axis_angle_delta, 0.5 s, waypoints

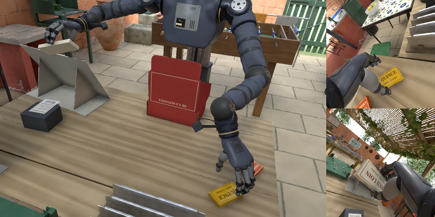R 598 -333 1126, 71 0 -71, 71 0 71, 53, tips 15 13 124, 21 80 125, 4 80 125, -13 71 121, -27 76 109. L 653 425 865, 0 0 -100, -56 -83 0, 85, tips 15 3 125, 21 -96 125, 4 -96 125, -12 -98 122, -28 -98 106. Base. Camera 1211 475 1422, -76 -40 -52, -49 87 5

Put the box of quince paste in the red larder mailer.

right position: 0.0 0.0 0.0; gripper: 3.8; thumb: 0.2 2.2 -0.4; index: 0.0 -1.3 -0.2; middle: 0.0 -0.7 -0.2; ring: 0.0 0.0 0.0; little: 0.0 0.1 0.0
left position: -0.5 0.2 -6.6; rotation: -0.01 0.06 1.00 2.3; gripper: 6.9; thumb: 0.0 -0.6 0.0; index: 0.0 0.9 0.0; middle: 0.0 0.9 0.0; ring: 0.0 0.7 0.0; little: 0.0 0.8 0.4
base: 0.0 0.0 0.0
